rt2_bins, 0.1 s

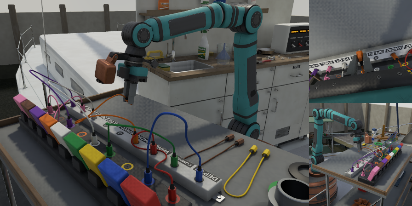R 680 -334 113, 20 -6 -98, 33 94 0, 17. Camera 1389 131 436, -83 -42 -37, -46 89 0

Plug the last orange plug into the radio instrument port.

0 135 127 134 124 115 123 255
